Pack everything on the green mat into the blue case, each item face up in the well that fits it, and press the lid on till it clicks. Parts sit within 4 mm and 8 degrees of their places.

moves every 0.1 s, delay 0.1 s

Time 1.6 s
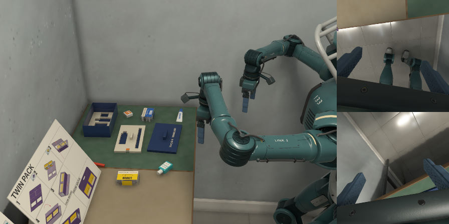C532 R588711596500600499457500410110e640666649 L537702534500600500543499590110e550663461

hold
B502500503
B507498510
B513497521
B520495532
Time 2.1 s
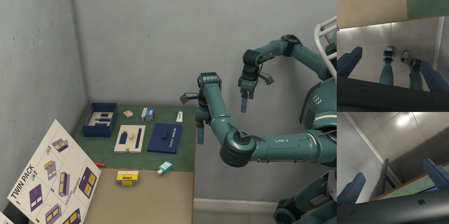C532 R584711596500600499460500408110e634666651 L535702531500600500540500592110e550663460

B527494542
B533493551
B538493558
B542492565
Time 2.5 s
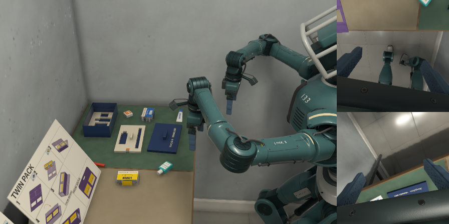C532 R562711592500600499474500403110e604666653 L524702521500600500526500597110e549663452

B546492571
B548492575
B550491577
B550491578
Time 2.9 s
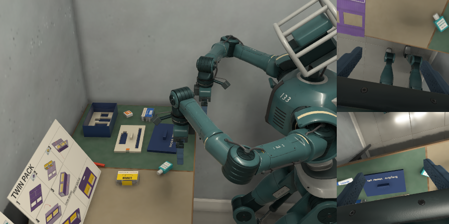C532 R532711579501600500496500400110e559666649 L510702502500600501504499600110e550663440

B551491579
B550491577
B548492574
B545492570
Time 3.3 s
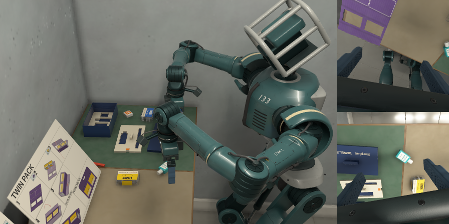C532 R504711560501600500520500402110e514666633 L500702479500600501480499598110e554663429

B541492565
B536493557
B532494550
B526495541
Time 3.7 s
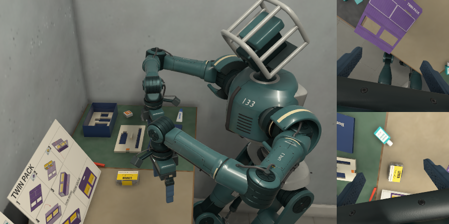C532 R486711540501600500537500407110e482666615 L497702460500600501463499593110e559663420

B519496530
B512497520
B506498510
hold
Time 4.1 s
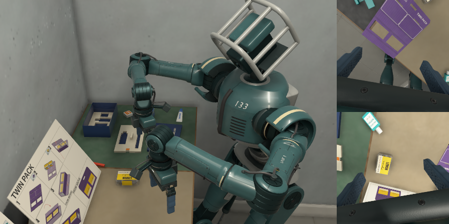C532 R480711532501600500543500410110e472666606 L497702453500600501457499590110e561663418

hold
hold
hold
R495500510500506500460
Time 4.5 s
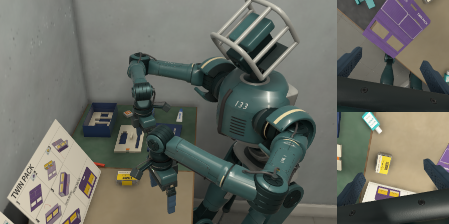C532 R480711532501600500543500410110e472666607 L497702453500600501457499590110e561663418

R489500521500515500460
R486500532500527500460
R487502538500536500460
R494506541500544500465
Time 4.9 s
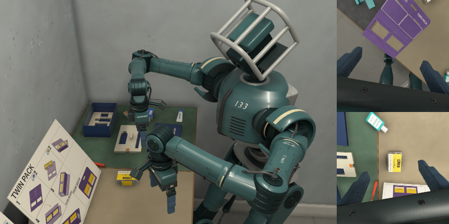C532 R475712545501600500507500400082e476667620 L497702453500600501457499590110e561663418

R505512538500548500500
R518520526501549500500e514504526
R528526514501549500500
R531530504500549500500
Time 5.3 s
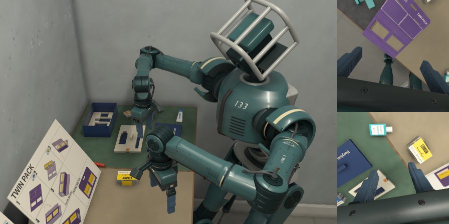C532 R482720557500600500438500421056e482669632 L497702453500600501457499590110e561663418

R530534499500550500500
R526537496500550500500
R522539495500550500500e494513491
R517540496500550500500e495515491
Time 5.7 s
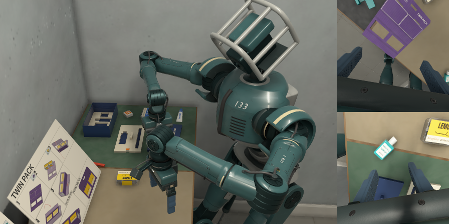C532 R494736556501600501401501485056e481675629 L497702453500600501457500590110e561663418

R513540497500549500500
R508536498500546500500
R504531499500540500500
R502521499499529501500
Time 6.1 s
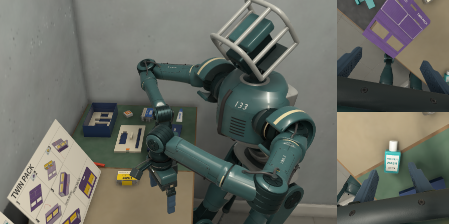C532 R498751554501600501414501550056e480684626 L497702453500600501457500590110e561663418

R500514500500518501500
R500507500500508500500
R500502500
hold
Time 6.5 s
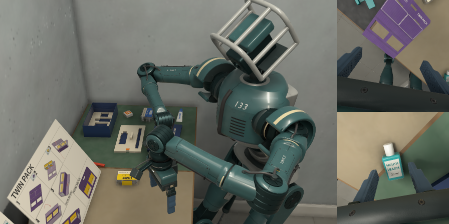C532 R498755554501600501423500564056e480687626 L497702453500600501457500590110e561663418

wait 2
R500503501
R501507502
R501511502
R500513501499500500500
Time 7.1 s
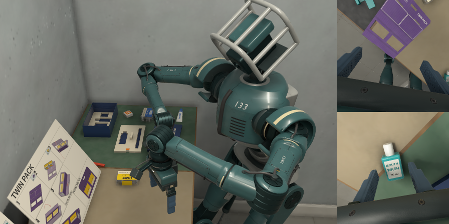C532 R498757555501600500423500564056e480688626 L497702453500600501457500590110e561663418

R500511500
R500508500
hold
hold
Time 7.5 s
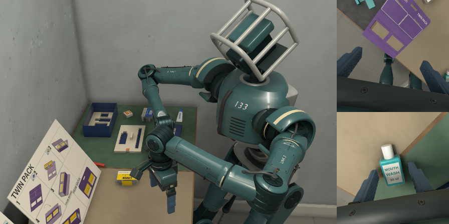C532 R498762555501600500423501564056e481689627 L497702453500600501457500590110e561663418

R500500500
R500500500500500500460
R500500500500500500460
R500500500500500500460
R500500500500500500460
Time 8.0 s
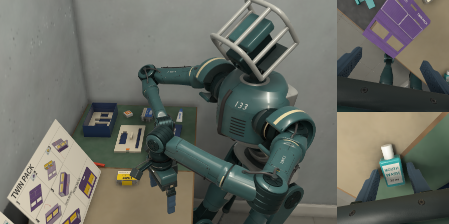C532 R498762555501600500423501564042e481689627 L497702453500600501457500590110e561663418

R500500500500500500462
hold
hold
hold
R500489500
